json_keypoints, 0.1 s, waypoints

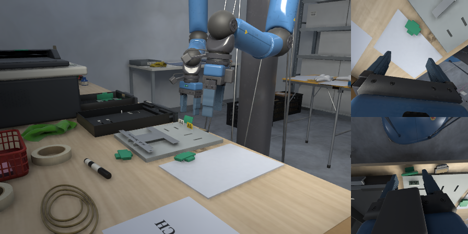R 244 -96 63, 6 0 -100, 2 100 0, 66. L 475 222 166, 9 -3 -100, -90 -43 -6, 94. Base. Camera 1053 701 349, -65 -71 -27, -74 68 -1
{"right": {"points": [237.3, -95.6, 182.8, 243.1, -138.6, 63.0, 244.9, -52.6, 63.0]}, "left": {"points": [464.5, 225.4, 285.3, 423.4, 197.1, 162.2, 526.1, 246.2, 169.5]}, "base": [0.0, 0.0, 0.000]}

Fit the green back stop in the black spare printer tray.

{"right": {"points": [237.3, -96.0, 167.8, 242.9, -138.6, 47.8, 244.8, -52.6, 48.2]}, "left": {"points": [464.4, 225.5, 285.6, 423.4, 197.2, 162.4, 526.0, 246.3, 169.7]}}
